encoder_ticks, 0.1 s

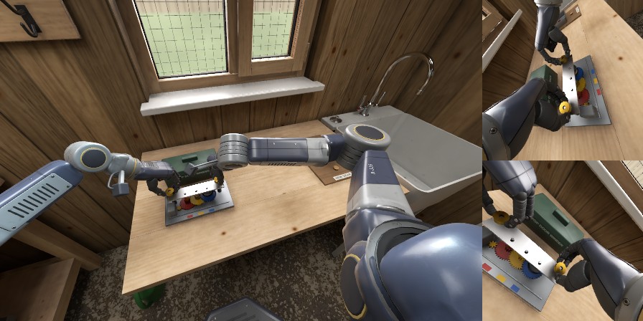R joints 34 88 -90 106 55 -75 67, 504 -69 85, -1 0 -100, 99 16 -1, 19, tips 15 30 123, 24 64 125, 6 64 124, -10 43 56, -22 42 51. L joints 44 83 -84 90 99 -63 -29, 505 97 86, 0 0 -100, -34 94 0, 18, tips 14 -31 123, 23 -65 125, 5 -63 124, -10 -42 56, -22 -42 51. Torso joints 518. Base. Head -18 43. Camera 112 -25 544, 69 -23 -69, -31 -95 0
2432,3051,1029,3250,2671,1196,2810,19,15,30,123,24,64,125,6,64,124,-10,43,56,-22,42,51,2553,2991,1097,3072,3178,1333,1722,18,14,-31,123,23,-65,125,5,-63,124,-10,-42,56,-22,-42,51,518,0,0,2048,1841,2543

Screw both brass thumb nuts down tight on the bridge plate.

2323,3056,1028,3205,2639,995,3098,4,17,51,116,22,52,121,6,56,121,-11,44,55,-22,42,51,2476,2971,1142,2928,3297,1165,1391,3,17,-52,116,22,-52,121,5,-53,120,-11,-42,56,-21,-41,51,518,0,0,2048,1841,2543
